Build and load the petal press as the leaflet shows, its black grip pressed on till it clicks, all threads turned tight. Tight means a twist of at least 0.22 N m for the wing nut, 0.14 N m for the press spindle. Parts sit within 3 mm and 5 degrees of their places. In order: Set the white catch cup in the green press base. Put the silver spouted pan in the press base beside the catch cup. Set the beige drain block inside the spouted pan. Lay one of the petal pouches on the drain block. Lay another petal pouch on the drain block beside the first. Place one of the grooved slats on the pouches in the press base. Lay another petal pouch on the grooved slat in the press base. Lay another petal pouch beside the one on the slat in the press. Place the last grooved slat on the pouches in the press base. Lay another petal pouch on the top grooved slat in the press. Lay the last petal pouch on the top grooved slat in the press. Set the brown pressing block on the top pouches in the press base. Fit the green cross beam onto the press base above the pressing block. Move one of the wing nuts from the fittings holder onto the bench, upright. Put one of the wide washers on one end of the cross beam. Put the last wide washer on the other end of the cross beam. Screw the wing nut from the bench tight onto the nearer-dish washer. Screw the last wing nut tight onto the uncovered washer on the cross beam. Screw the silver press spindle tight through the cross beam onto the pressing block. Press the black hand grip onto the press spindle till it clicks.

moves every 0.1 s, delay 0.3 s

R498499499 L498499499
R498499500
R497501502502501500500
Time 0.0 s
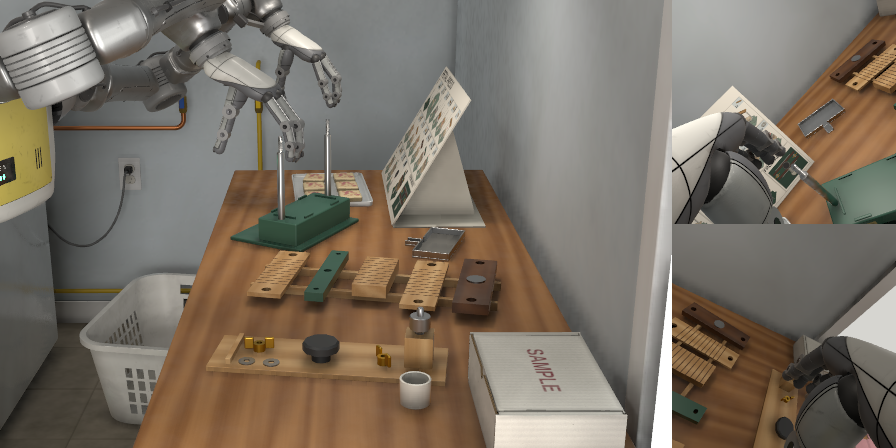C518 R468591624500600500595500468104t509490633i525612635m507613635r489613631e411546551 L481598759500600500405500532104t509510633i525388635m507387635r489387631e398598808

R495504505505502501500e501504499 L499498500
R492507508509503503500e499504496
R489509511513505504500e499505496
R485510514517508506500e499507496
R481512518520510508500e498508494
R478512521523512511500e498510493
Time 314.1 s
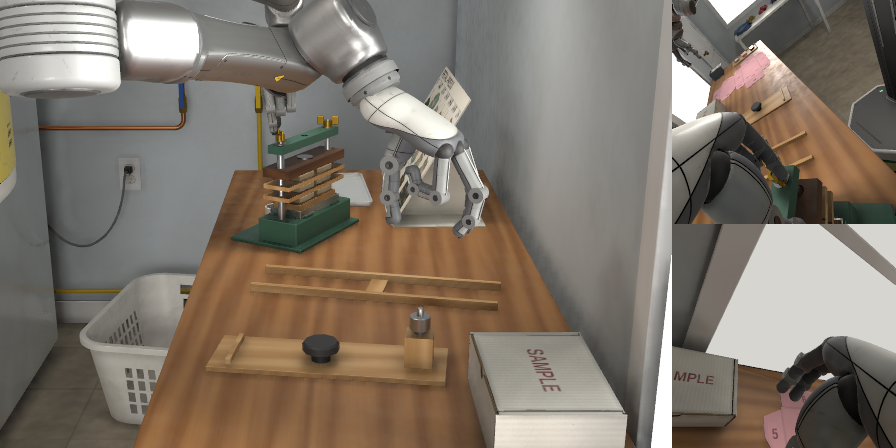C518 R523586520500600500586500450066t512510634i526592636m507592635r489544571e437530469 L470604726500600499494500600025t514477634i518418635m507453580r489456571e391527741

L479499476500481499500i499495501
L471499488500481499500i499495501
L469499502500481499500i500496500
L478499515500481500500
L490500521500481500500i501503500
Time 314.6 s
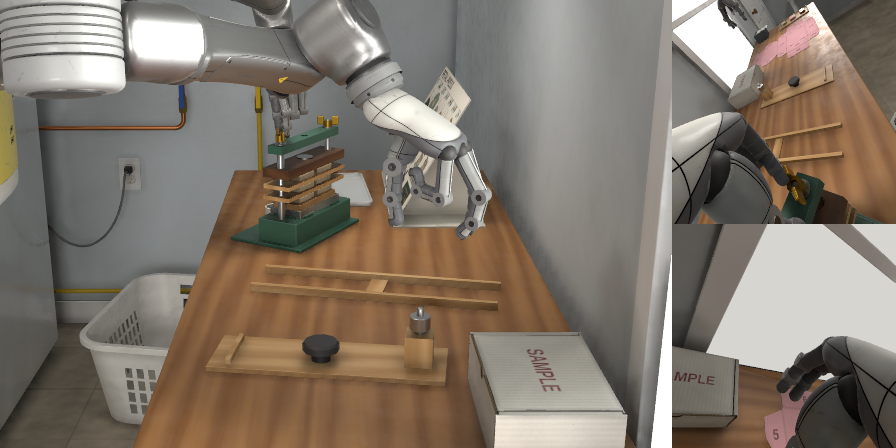C518 R523587520500600500586500450066t512510634i526592636m507592635r489544571e436530469 L471604718500600500464500593022t514477634i515424635m507453580r489456571e382525742

L506500517500481500500i501506500
L517500511500481500500i499508499
L521501497500481500500i499505499
L517501484501480500500
L504500473501480499500
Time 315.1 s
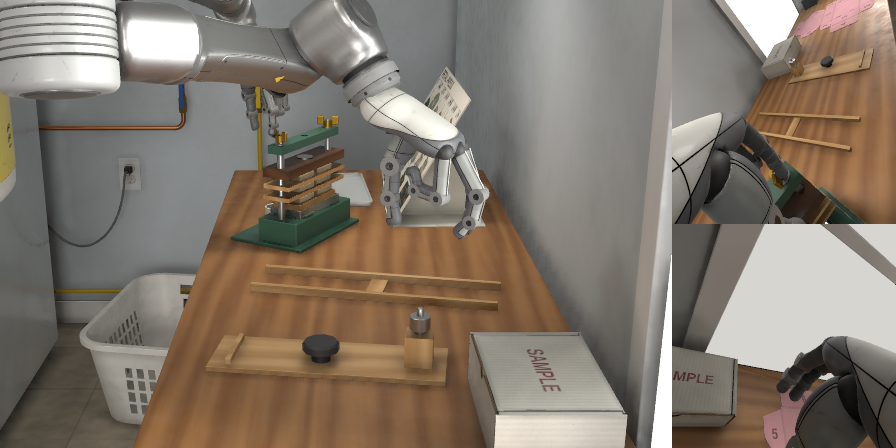C518 R523586520500600500586500450066t512510634i526592636m507592635r489544571e437530469 L464604723500600500433500574024t514477634i518419636m507453580r489456571e368524743

L490499470501481499500i499494501
L477499477500481499500i499494501
L471499488500482499500i500497500
L474499503500482499500e471500497
L484500514500481500500
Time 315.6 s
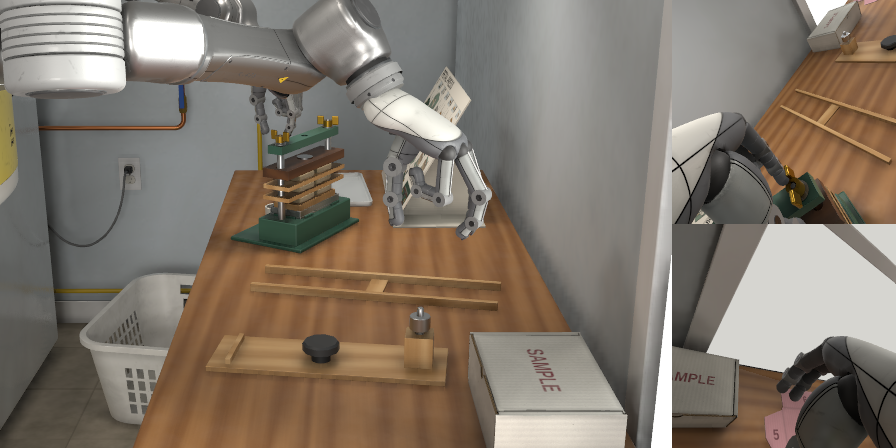C518 R523587520500600500587500450066t512510634i526592636m507592635r489544571e437530469 L469604716500600500413499550022t514477634i516423635m507453580r489456571e366524743

L499500518500481500500i501508499
L512501518500480500500i499508499
L521501506500480500500
L523501492501480500500i498499500
L515501478501481500500i498494501
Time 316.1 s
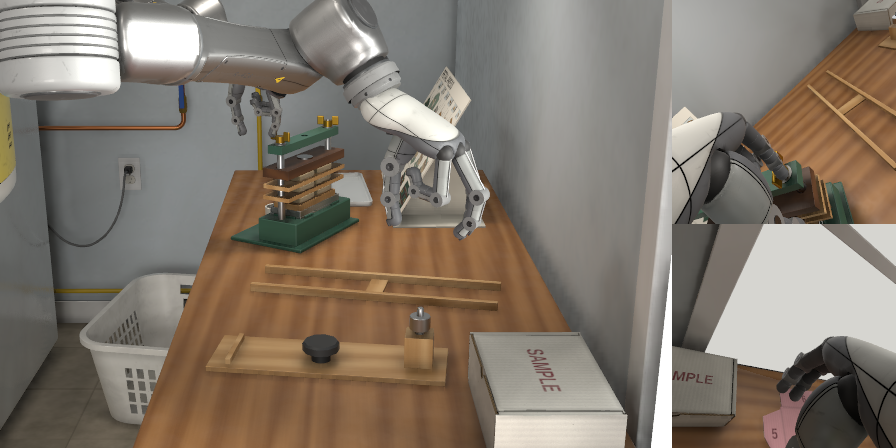C518 R523586519500600500586500450066t512510634i526592636m507592635r489544571e437530469 L461604717500600500401500516024t514477634i518420635m507453580r489456571e356524742

L504500469501481500500i498492502
L489499471500481500500i499493502
L480499479500482500500i500498500
L480498491501486500500
L486499500501491500500i501505499
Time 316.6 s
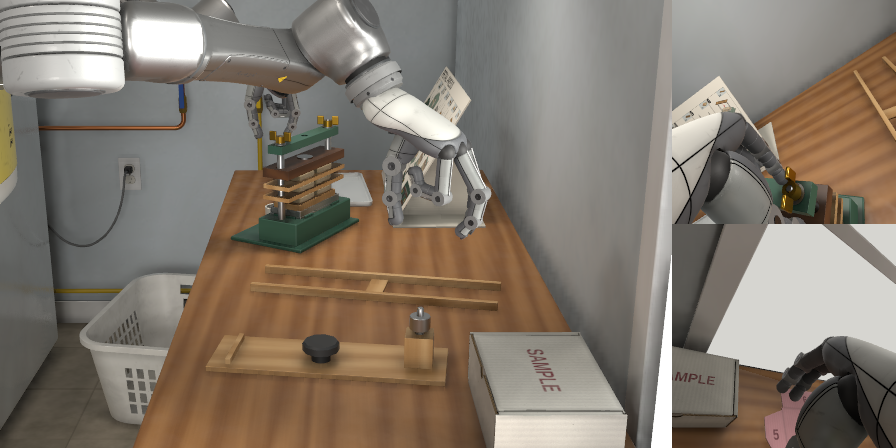C518 R523586521500600500587500450066t512510634i526592636m507592635r489544571e437530469 L468605711500600500402500481024t514477634i515419636m507453580r489456571e366525743

L491499505500493500500i501507499
L492499508500493500500i501508499e496505501
L492499508500493500500e495510502
L494499507500493500500i500505500e500511501
L502500512500489501500
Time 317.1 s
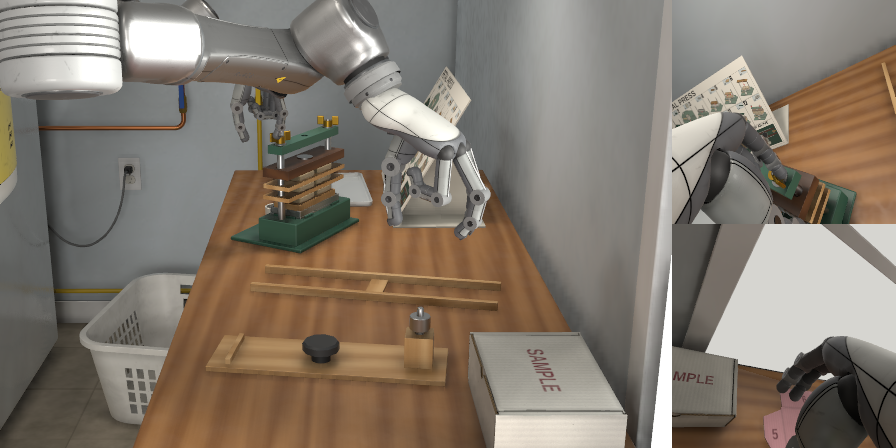C518 R523586520500600500586500450066t512510634i526592636m507592635r489544571e436530469 L462604709501600500407501462025t514477634i516418635m507453580r489456571e363525743

L511500515501484501500i499500500
L522500509501481500500i499498500
L527500497500480500500i498495501
L523500484500481500500i499493501
L514500474500481500500i499492501
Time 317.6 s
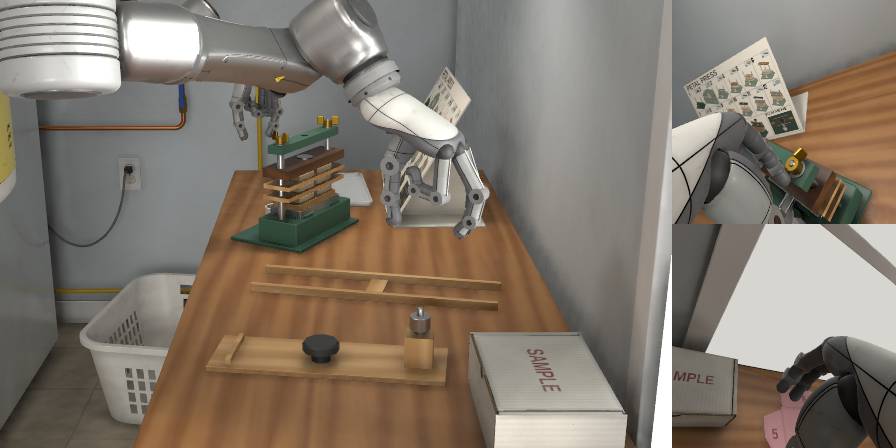C518 R523586520500600500586500450066t512510634i526592636m507592635r489544571e437530469 L463604715500600500417500444020t514477634i517428634m507453580r489456571e369526744

L500499470500482500500
L487498475500482500500
L479498489501482500500i502503500
L477498500500483501500i501507500
L482491505500488501500i499510499
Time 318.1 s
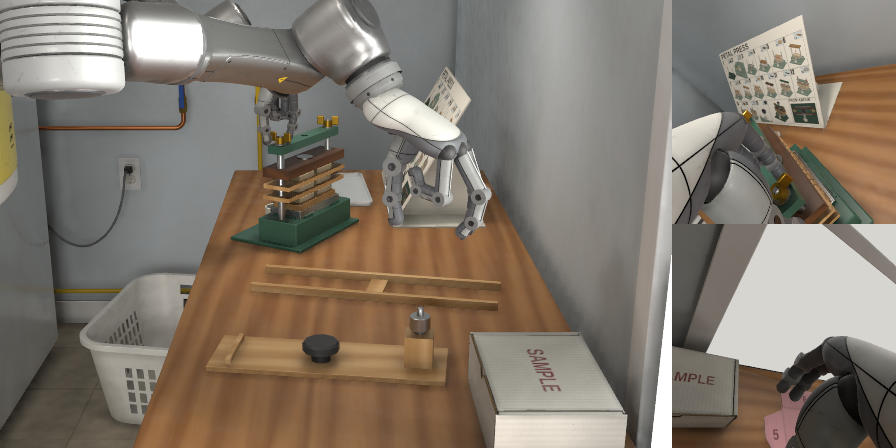C518 R523587520500600500586500450066t512510634i526592636m507592635r489544571e437530469 L470605707500600500438500422026t514477634i515416636m507453580r489456571e389521740

L493485508i498506499e497492498
L513487520i498503499e499496499
L526494529i499500500
L521499523i499498500
L508499509i500498500
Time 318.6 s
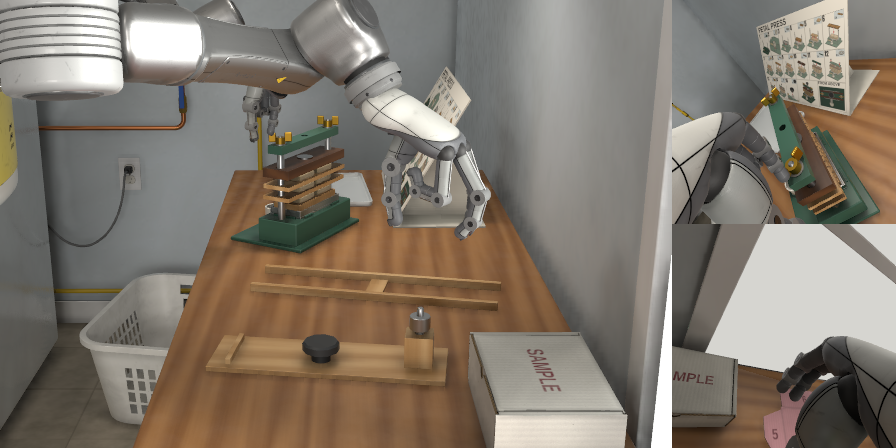C518 R523586520500600500586500450066t512510634i526592636m507592635r489544571e436530469 L464601707501600500457500410023t514477634i517423635m507453580r489456571e389519739

Li500499500
hold
L498499499
hold
hold
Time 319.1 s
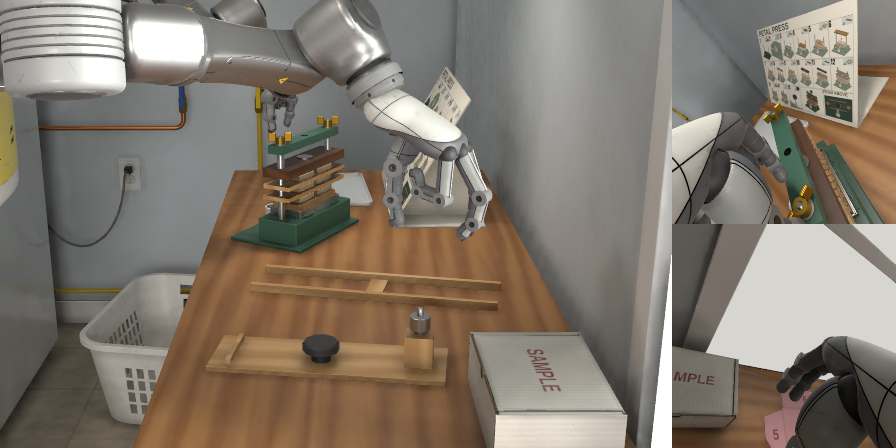C518 R523586520500600500586500450066t512510634i526592636m507592635r489544571e436530469 L471600715500600500457500410023t514477634i516421635m507453580r489456571e389520739

L500500500
L499500499
hold
L499499499
Lt500499500
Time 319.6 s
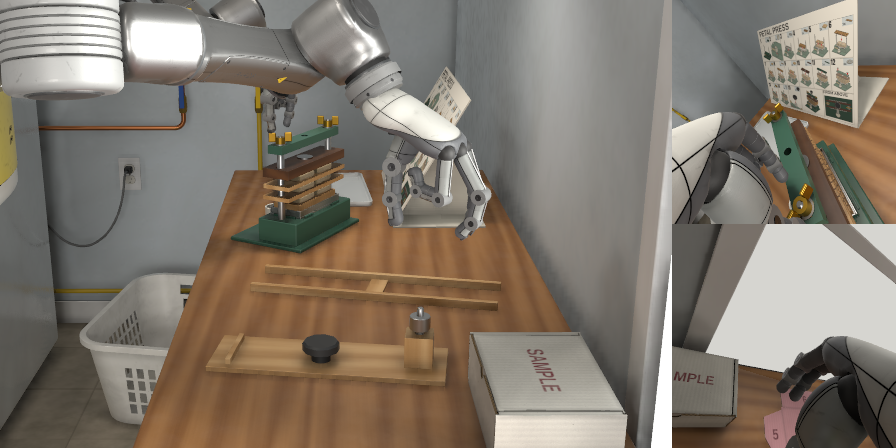C518 R523586520500600500586500450066t512510634i526592636m507592635r489544571e437530469 L471601715500600500457500410023t514477634i516421635m507453580r489456571e389520739

L499502500t501495500i500503500
L499506500t501494500i500504500
L498510500t501495500i500504500
L499514500t501495500i500504500
L498513499t501496500i500504500
